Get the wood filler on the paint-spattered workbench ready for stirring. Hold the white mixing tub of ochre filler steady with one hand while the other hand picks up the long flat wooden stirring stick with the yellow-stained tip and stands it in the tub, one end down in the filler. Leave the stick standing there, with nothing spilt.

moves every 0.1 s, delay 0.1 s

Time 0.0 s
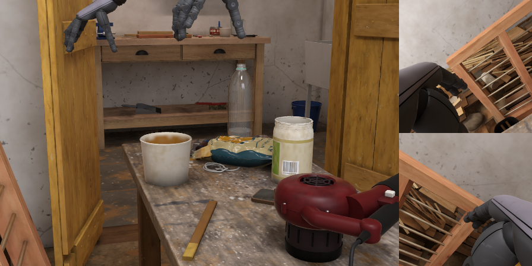C513 R428524594498600498400498495096t515488623i526605624m505606625r484606622l460602603e520450638 L505510489500600500597500526096t515512623i526395624m505394625r484394622l460398603e604457524

hold
B501502497
B504506488
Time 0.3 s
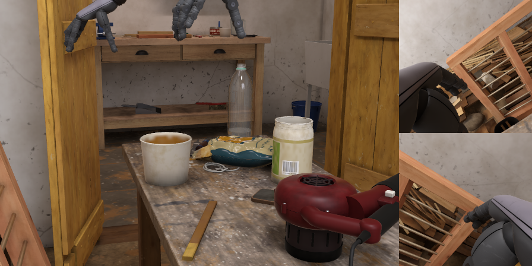C513 R428524595498600498400498495096t515488623i526605624m505606625r484606622l460602603e520450638 L505510489500600500597500526096t515512623i526395624m505394625r484394622l460398603e603457524

B509511476
B513517464
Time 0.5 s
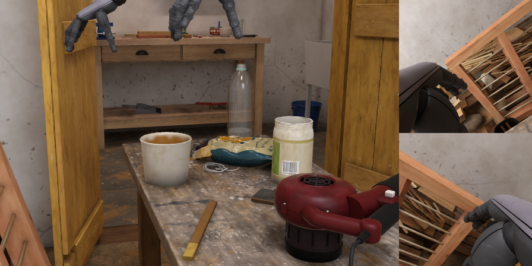C513 R427524598498600498400498500096t515488623i526605624m505606625r484606622l460602603e520450637 L498510489500600500598500522096t515512623i526395624m505394625r484394622l460398603e600457521

B518523452
B521527443
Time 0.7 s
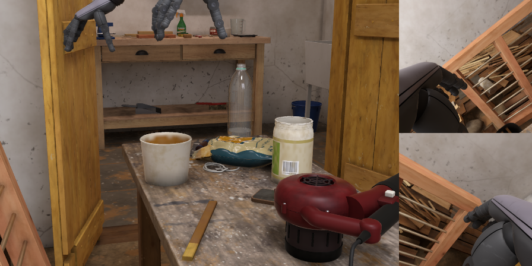C513 R425524602498600498400498505096t515488623i526605624m505606625r484606622l460602603e521450636 L491510489500600500599500517096t515512623i526395624m505394625r484394622l460398603e592457515

B525531434
B527533428
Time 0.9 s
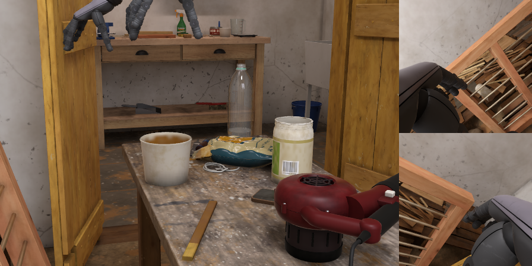C513 R422524612498600499401498517096t515488623i526605624m505606625r484606622l460602603e521450634 L473510492500600500600500504096t515512623i526395624m505394625r484394622l460398603e581457507

B529535423
B530536422
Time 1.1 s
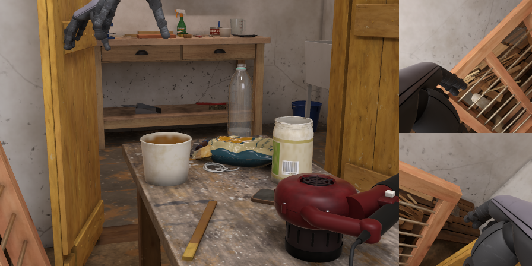C513 R420524618498600499403498525096t515488623i526605624m505606625r484606622l460602603e521450632 L462510495500600500600500496096t515512623i526395624m505394625r484394622l460398603e566457499

B531537419
B530536421
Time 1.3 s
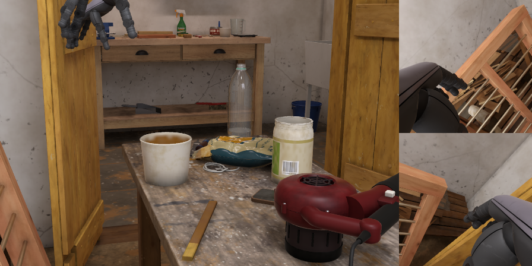C513 R418524631498600499408498539096t515488623i526605624m505606625r484606622l460602603e521450630 L441510502500600500598500481096t515512623i526395624m505394625r484394622l460398603e550457492

B528535424
B527534428
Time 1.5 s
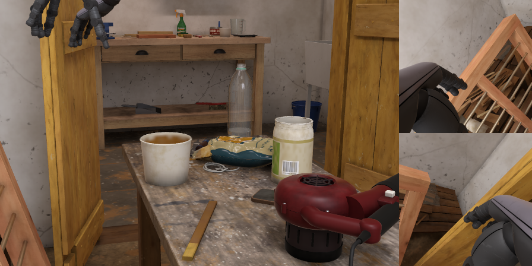C513 R419524638498600499412498547096t515488623i526605624m505606625r484606622l460602603e520450628 L431510508500600500596500473096t515512623i526395624m505394625r484394622l460398603e534457488

B525531434
B521526442
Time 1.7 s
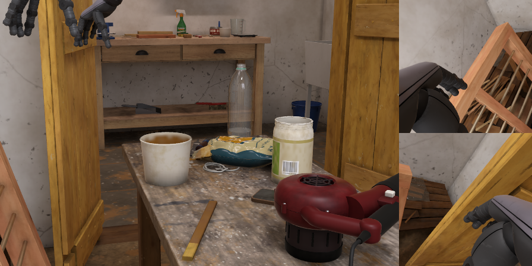C513 R420524648497600499418498557096t515488623i526605624m505606625r484606622l460602603e519450626 L416510517500600500592500462096t515512623i526395624m505394625r484394622l460398603e519457486

B517521454
B513517465
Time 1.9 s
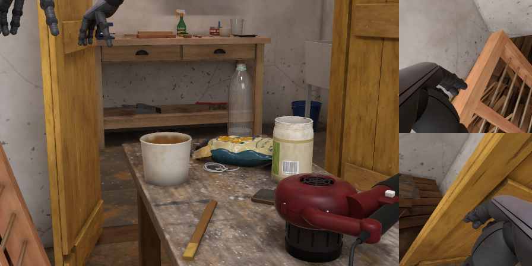C513 R421524654498600500422498562096t515488623i526605624m505606625r484606622l460602603e519450625 L409510523500600500590500456096t515512623i526395624m505394625r484394622l460398603e508457485

B509512476
B504505488
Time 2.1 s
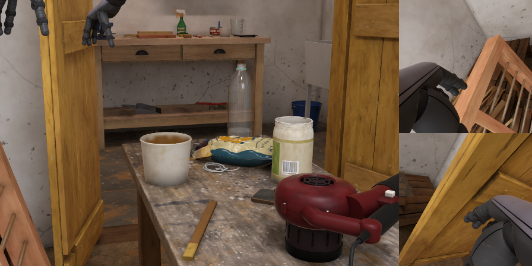C513 R421524656497600500424498565096t515488623i526605624m505606625r484606622l460602603e519450625 L405510526500600500588500453096t515512623i526395624m505394625r484394622l460398603e502457485

hold
hold
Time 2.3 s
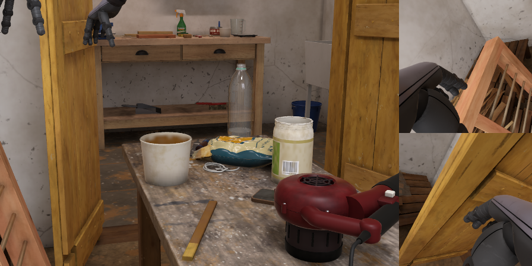C513 R422524656498600500424498565096t515488623i526605624m505606625r484606622l460602603e519450625 L405510527500600500588500453096t515512623i526395624m505394625r484394622l460398603e502457485

hold
hold
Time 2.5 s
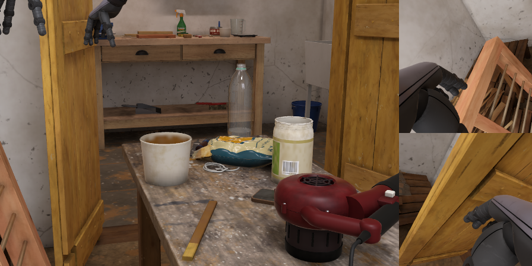C513 R422524656498600500424498565096t515488623i526605624m505606625r484606622l460602603e519450625 L406510526500600500588500453096t515512623i526395624m505394625r484394622l460398603e502457485

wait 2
Lm500510500r500504501
Lm500534493r502523499l503512505
Lm500554471r505557480l509543503
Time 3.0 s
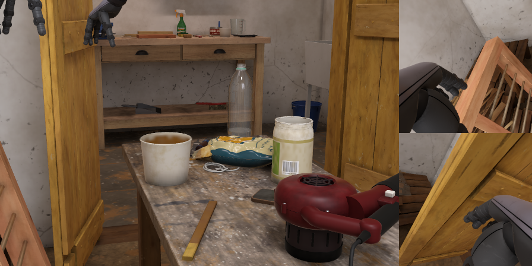C513 R422524656498600500424498565096t515488623i526605624m505606625r484606622l460602603e519450625 L406510526500600500588500453096t515512623i526395624m505401625r484397622l460398603e502457485

Li500501500m500548457r504558455l512561479
Lm500525463r502536451l509546455
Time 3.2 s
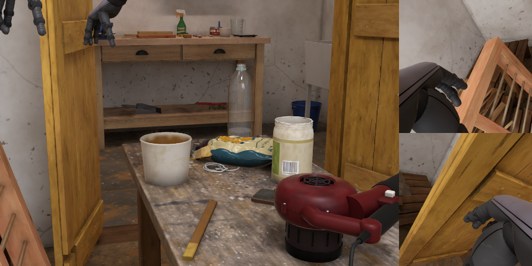C513 R422524656498600500424498565096t515488623i526605624m505606625r484606622l460602603e519450625 L406510526500600500588500453079t515512623i526395624m505442606r488439611l467430609e502457485

Lr500510469l503519457
Li500499500m500502493
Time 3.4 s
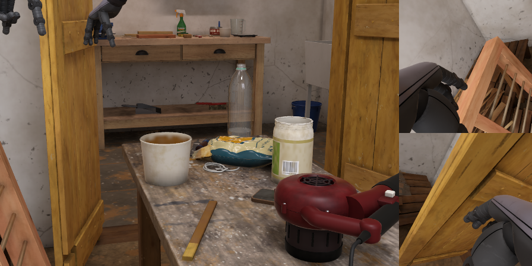C513 R422524656498600500424498565096t515488623i526605624m505606625r484606622l460602603e519450625 L406510526500600500588500453071t515512623i526396625m505456580r489460572l473463567e502457485

Lm500500495r500500494l500500493
R501503501501500500500t500502501i500498501m500498500r500498500l500498501 L501501500500501500500t500498501i499507501m500500496l500500497
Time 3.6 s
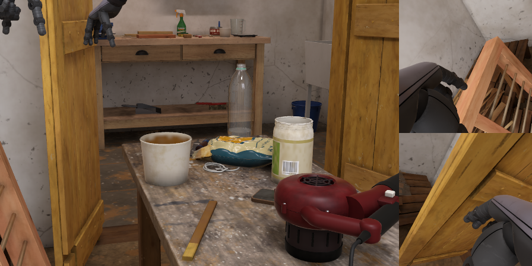C513 R422524656498600500424498565096t515488623i526605624m505606625r484606622l460602603e519450625 L406510526500600500588500453072t515512623i526395624m505457578r489461570l473463562e502457485

R503514506505500500500t500505501i499495501m500494500r501494500l501496502 L506504499499505499500t500494501i499511501
R505524509510500500500t500508501i499492501m500491500r501491500l501494503 L512507497498509499500t500491501i499512500
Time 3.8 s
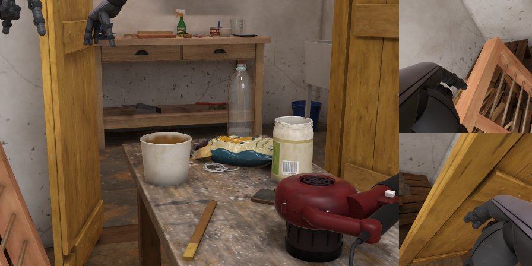C513 R422525657498600501424498565096t515489623i526604625m505605625r484605622l461601604e518450625 L406510527500600500588500452068t515511623i525400626m505456575r489460566l473463560e502456484

R507531510513498500500t500510501i499490500m500490500r501490500l501494503 L518511496498514498500t500489501i499510498
R508531507513496501500t500511500i499490500m500490500r501490500l501494503 L521513495498517498500t500489500i499510493
